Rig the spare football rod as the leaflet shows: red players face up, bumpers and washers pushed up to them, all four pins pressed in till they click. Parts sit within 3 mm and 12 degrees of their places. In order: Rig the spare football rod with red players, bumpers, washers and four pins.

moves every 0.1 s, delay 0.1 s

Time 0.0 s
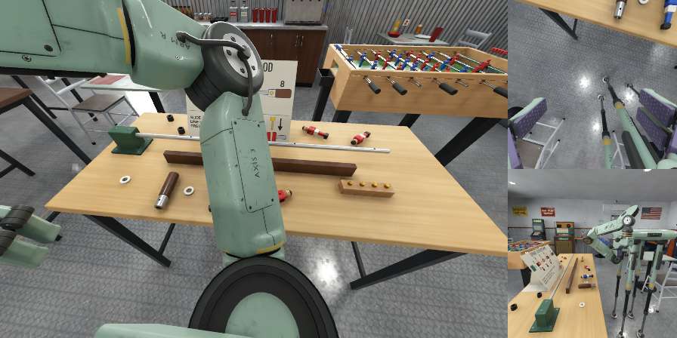C548 R425553267495600504599504517120e490524322

hold
R500497500
R500490500e500491500
R500482500e500482500
R500477500e500477500
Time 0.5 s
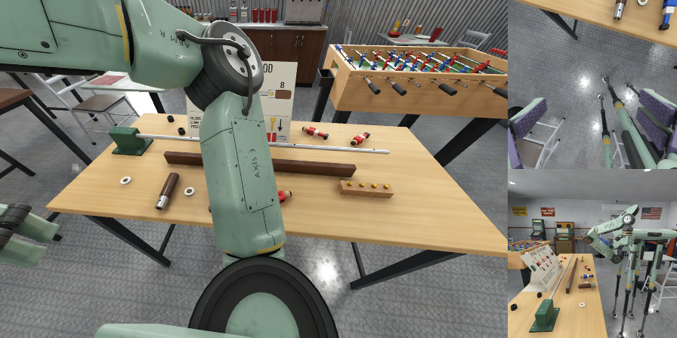C548 R425552267495600504599504517120e490525321

R500478500e500477500
R500482500e500480501
R500490500e500488501
hold
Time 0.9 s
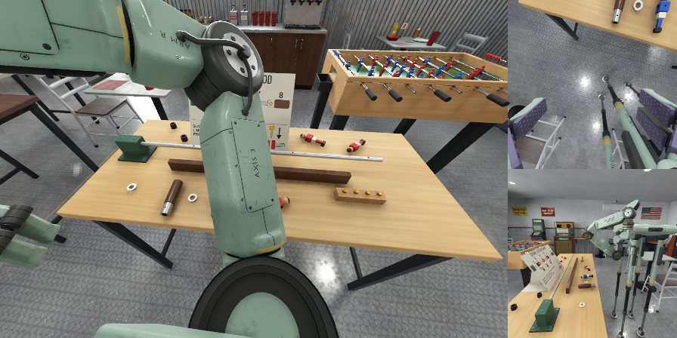C548 R425553267495600504599504517120e490525322

hold
hold
hold
hold
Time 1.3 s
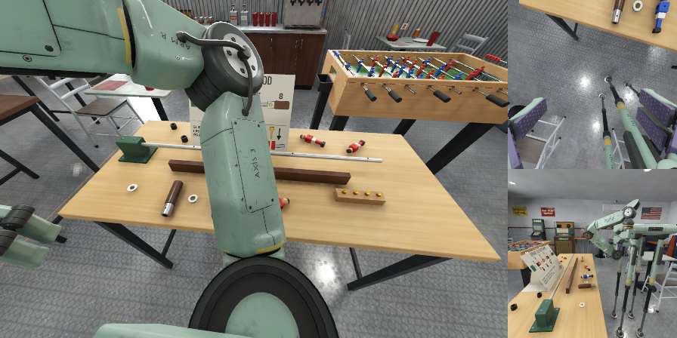C548 R425553267495600504599504517120e490524322

B501498500
B502493500
B504486500
R501500500 B506479500
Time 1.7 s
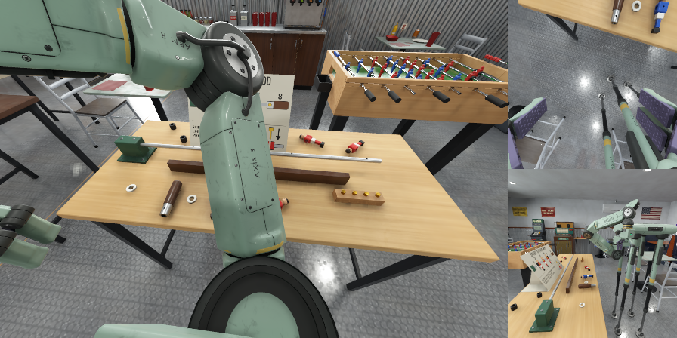C548 R425553267495600504599504517120e490524322

B508473500
B510468500
B511465500
B512462500
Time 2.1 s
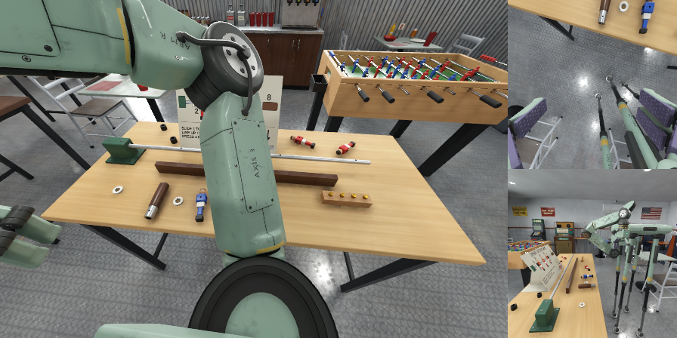C548 R425553267495600504599504517120e489524321

B513459500
B513457499
B513456499
B513457500
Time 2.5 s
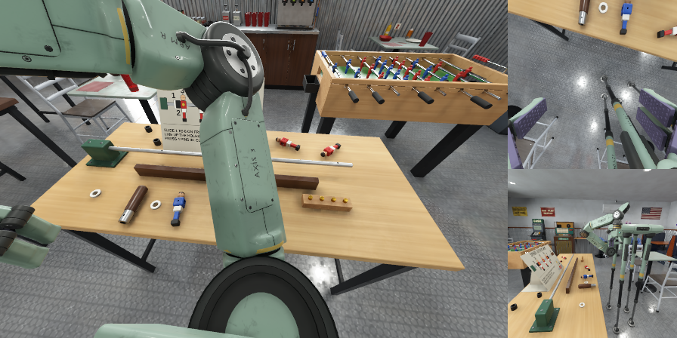C548 R425553267495600504599504517120e488524321

B513459500
B512463500
B510466500
B509470500
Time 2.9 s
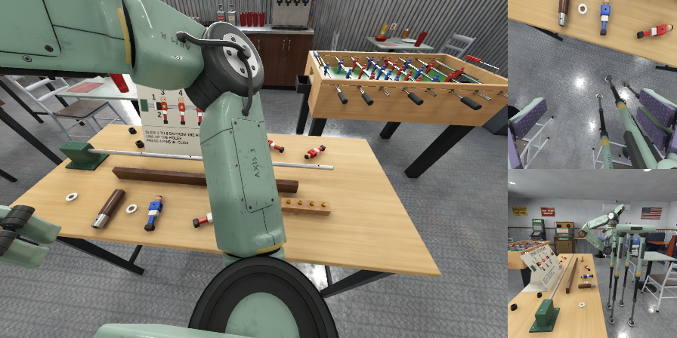C548 R425553267495600504599504517120e489524321

B507475500
B506481500
B504487500
hold
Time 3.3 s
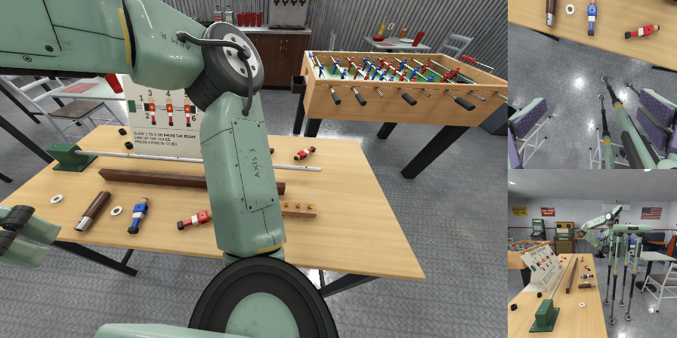C548 R425553267495600504599505517120e490524322

hold
hold
hold
hold
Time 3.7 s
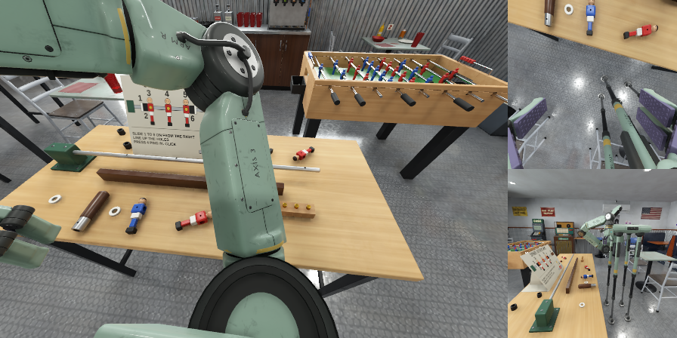C548 R425553267495600504599504517120e491524322

hold
hold
R499500501
R493503506499502500500
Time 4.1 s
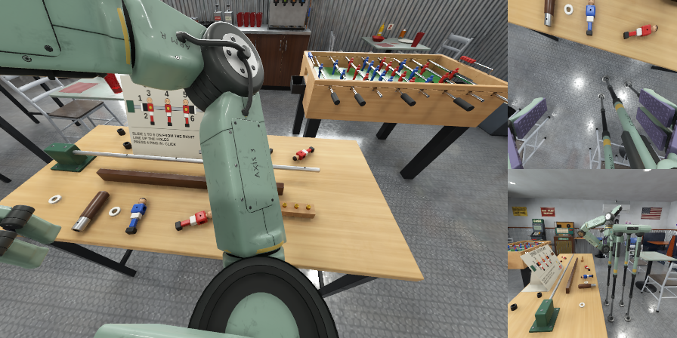C548 R425553267495600504599504517120e490524322

R480510518496505501500e496511508
R465520535493509502500e493522514
R453534552492514501500e491532519
R447550566492517501500e488539520
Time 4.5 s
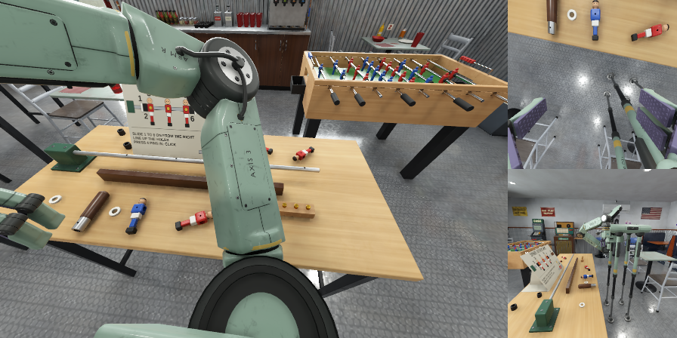C548 R415558277494600498600506507120e489529325

R448565574494518500500e488543520
R456577576497517498500e489545518
R469579569500515497500e491541514
R481571555502512497500e494533510
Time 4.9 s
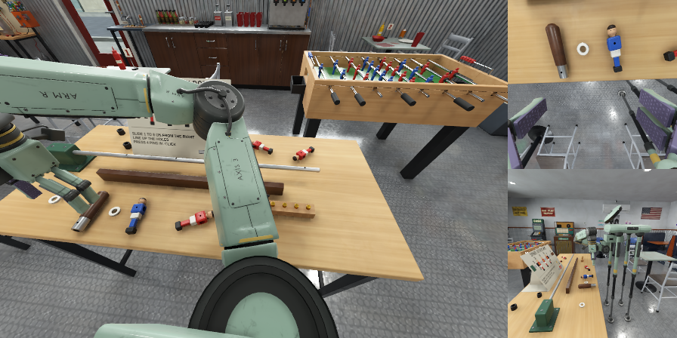C548 R395586307496599491598503482120e483546333

R491553538502508498500e497524507
R496529521502504499500e499514504
R499511508
hold
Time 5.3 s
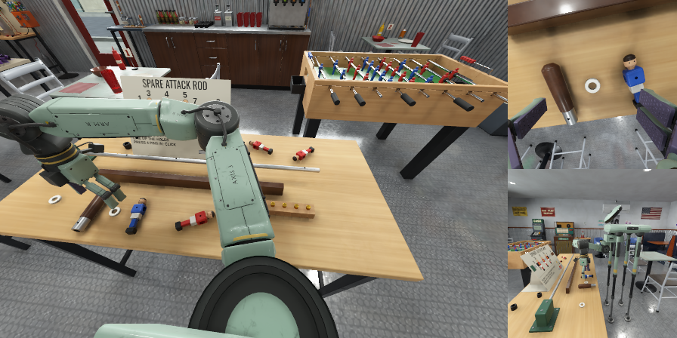C548 R391605321498600492596500472120e481557336

hold
hold
R500504500500500500460
R500507499500500500460
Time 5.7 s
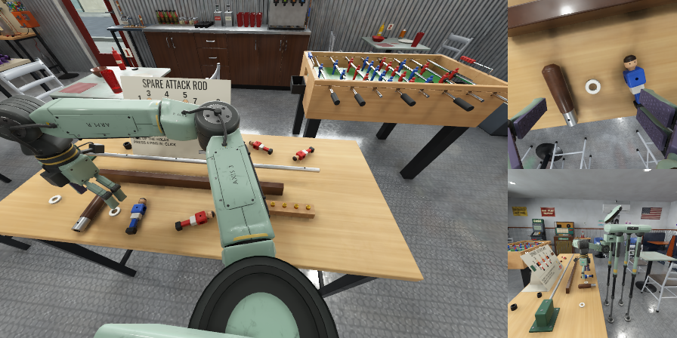C548 R391605321498600493596500472120e481557336

R500509499500500500460
R500509499500500500460
R500510499500500500460
R500510499500500500460
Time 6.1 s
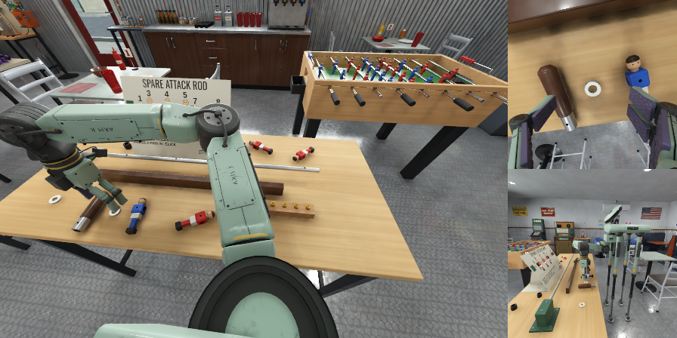C548 R391609321498600493596500472095e482559336

R500509499500500500460
R500508499500500500464
R500509499
R500509499
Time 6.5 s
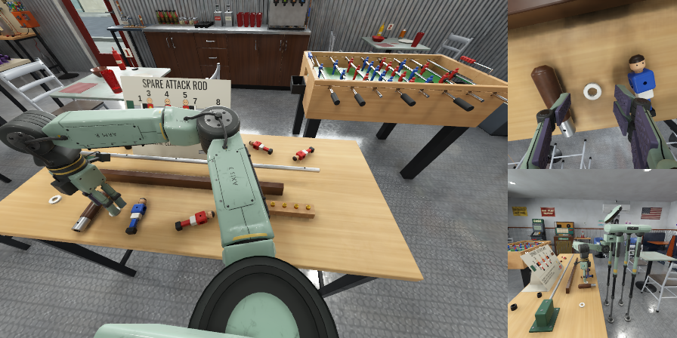C548 R391613320498600493596500472059e482560337

hold
R500502499
hold
hold
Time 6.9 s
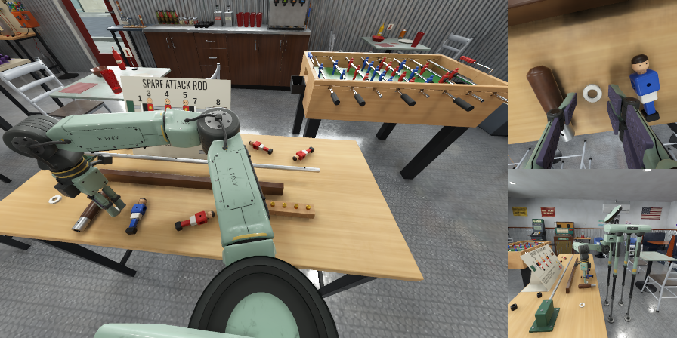C548 R391615320498600493596500472046e482562337

R500507500
R500514499
R500514499
R500508500
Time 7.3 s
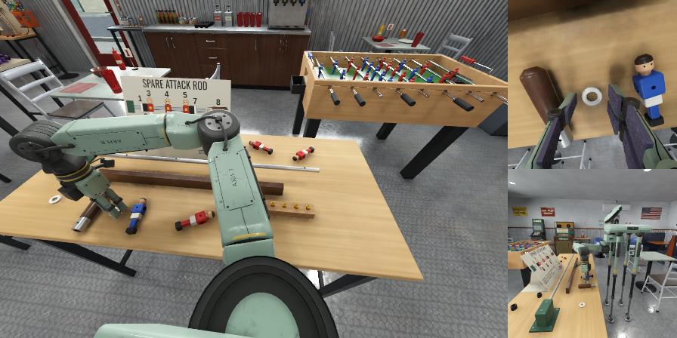C548 R391619320498600493596500472046e482563337

hold
hold
R500500500500500500480
hold
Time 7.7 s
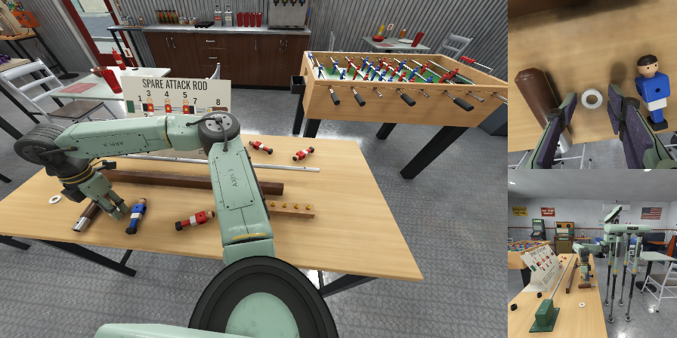C548 R391620320498600493596500472046e482564337

hold
hold
hold
hold
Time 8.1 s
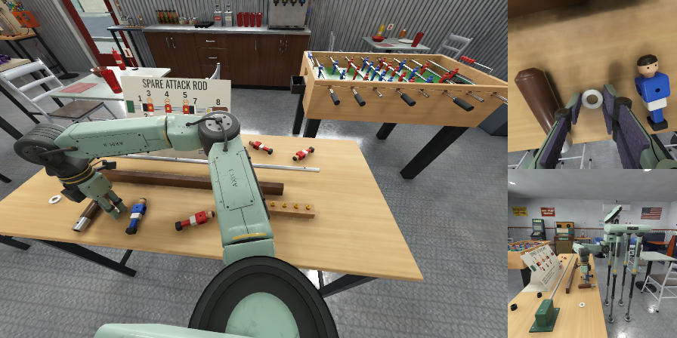C548 R391620320498600493596500472031e482564337

R500500500500500500492
hold
hold
R500500500500500500504
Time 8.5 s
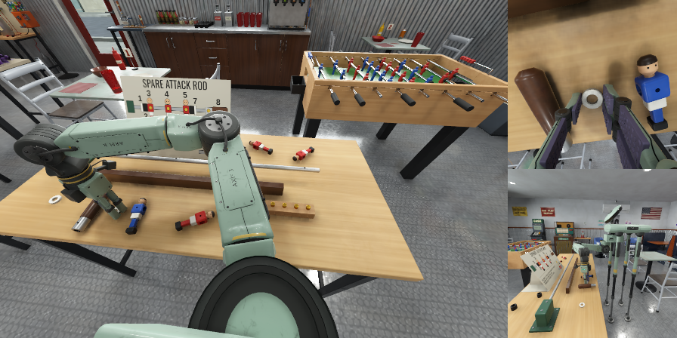C548 R391620320498600493596500472031e482564337

hold
hold
hold
hold
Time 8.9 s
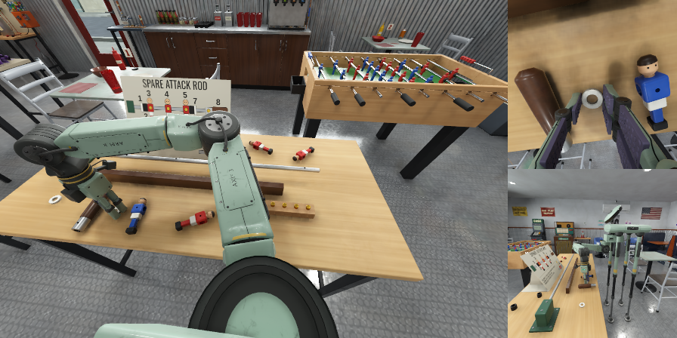C548 R391620320498600493596500472031e482564337

R502488500501498501500
R506476501501497503500
R518468503501493506500
R531467506502490509500
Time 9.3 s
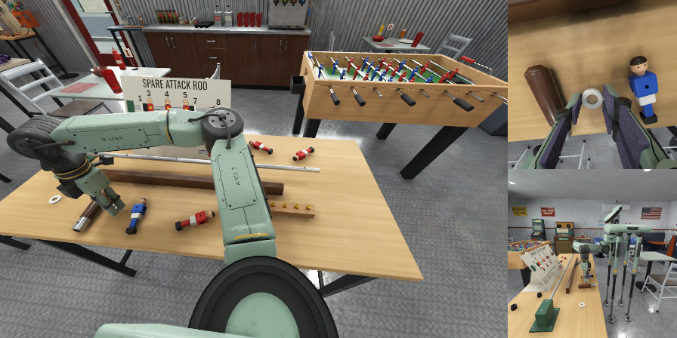C548 R393613320495600494597503475031e484561337

R541469507503488511500
R546470508503488512500e565504503
R548473508503488511500
R547476508503488510500
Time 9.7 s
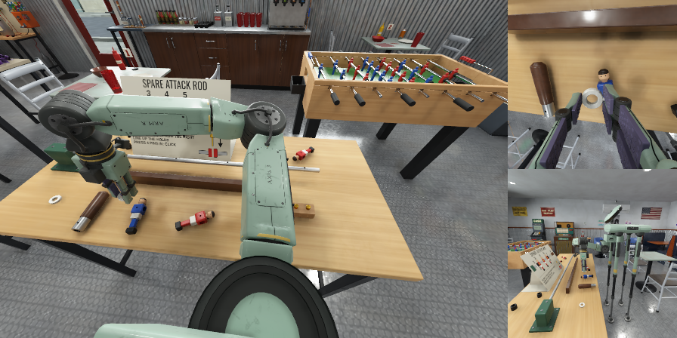C548 R410600323479598497598520492031e507559339

R549476508504487510500
R550477509505488510500
R549478509506489510500e556522483
R549479509506488510500e553527480
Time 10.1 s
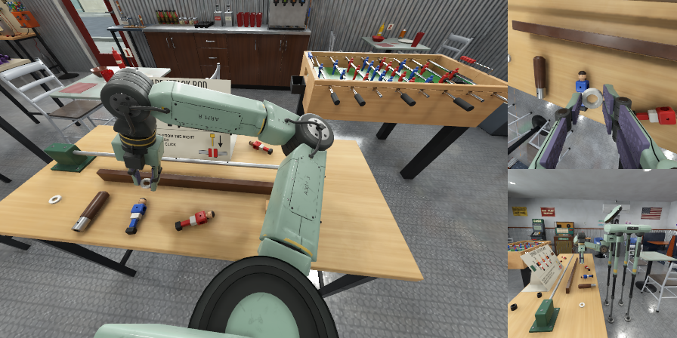C548 R431591326465594499593535511031e533564335

R550479509506488510500e550530477
R550479508506489510500e545532475
R551479509508489511500
R551480509508488511500
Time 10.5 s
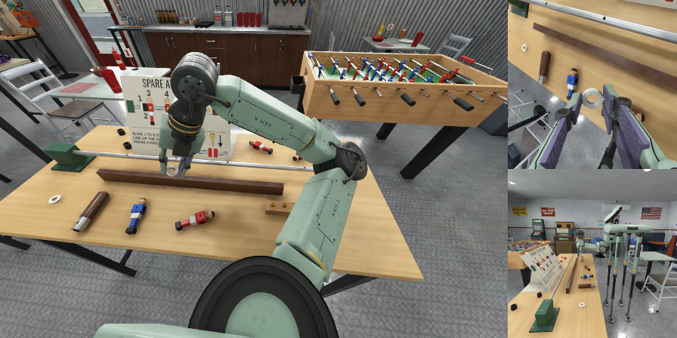C548 R452581330451587502583547530031e555577326

R551481509509488511500
R550481509509489511500
R544483508510490510500e517533477
R537486507509490510500e510530482
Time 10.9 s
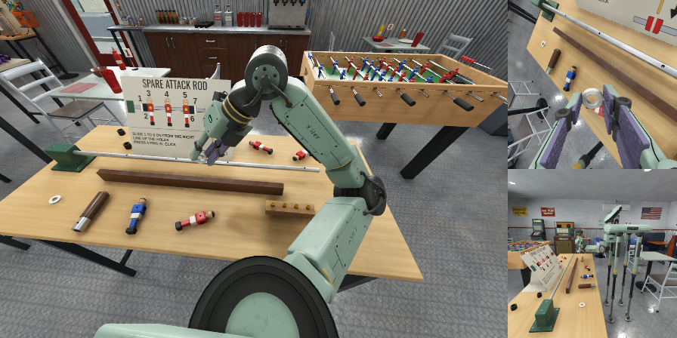C548 R472573333437578504569554549031e568591313

R522492505506493506500e503519491
R508497502
hold
hold
